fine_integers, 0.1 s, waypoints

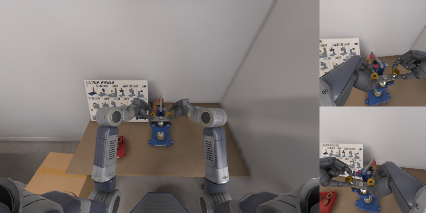R 487 -50 262, 6 64 -76, 99 -10 0, 11, tips 16 29 124, 15 66 125, 7 44 65, -10 42 58, -22 41 52. L 487 40 263, 5 -64 -77, -100 -8 0, 11, tips 15 -28 124, 15 -63 125, 7 -45 62, -10 -43 56, -22 -42 51. Base. Head 0 49. Camera 111 0 751, 66 0 -75, 0 -100 0
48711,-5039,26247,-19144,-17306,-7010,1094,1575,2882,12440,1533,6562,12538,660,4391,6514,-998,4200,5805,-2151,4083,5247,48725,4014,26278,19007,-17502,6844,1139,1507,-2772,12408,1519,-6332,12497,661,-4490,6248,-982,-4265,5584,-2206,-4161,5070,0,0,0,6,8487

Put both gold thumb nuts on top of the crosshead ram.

48589,-5188,25967,-19382,-17371,-6459,0,1674,3435,12324,1600,6033,12417,657,4405,6463,-1008,4196,5804,-2114,4086,5257,48820,4003,25742,18898,-17665,6887,0,1603,-4031,12098,1736,-5224,12202,659,-4493,6242,-990,-4283,5561,-2174,-4163,5069,-22,28,-1,90,8455
